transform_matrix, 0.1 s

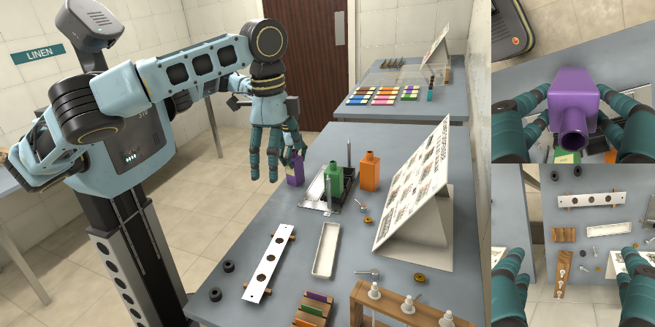R 543 -31 403, 0 0 -100, 0 100 0, 112, tips 19 -66 131, 19 66 131, -19 66 131, -19 -66 131. L 362 474 107, 0 0 -100, 34 94 1, 48, tips 19 32 131, 19 -32 131, -19 -32 131, -19 32 131. Base. Camera 785 -527 686, -48 75 -46, 87 46 -17
right matrix: -1.000 0.000 -0.003 0.543 0.000 1.000 -0.002 -0.031 0.003 -0.002 -1.000 0.403; gripper: 0.112; thumb: 0.019 -0.066 0.131; index: 0.019 0.066 0.131; middle: -0.019 0.066 0.131; ring: -0.019 -0.066 0.131
left matrix: -0.941 0.338 0.004 0.362 0.338 0.941 0.005 0.474 -0.002 0.006 -1.000 0.107; gripper: 0.048; thumb: 0.019 0.032 0.131; index: 0.019 -0.032 0.131; middle: -0.019 -0.032 0.131; ring: -0.019 0.032 0.131
base: 0.000 0.000 0.000

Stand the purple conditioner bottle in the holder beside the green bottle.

right matrix: -1.000 0.000 -0.001 0.543 0.000 1.000 -0.001 -0.031 0.001 -0.001 -1.000 0.403
left matrix: -0.893 0.450 0.004 0.379 0.450 0.893 0.003 0.475 -0.002 0.004 -1.000 0.133; gripper: 0.033; thumb: 0.019 0.013 0.126; index: 0.019 -0.001 0.121; middle: -0.019 -0.002 0.121; ring: -0.019 0.002 0.121
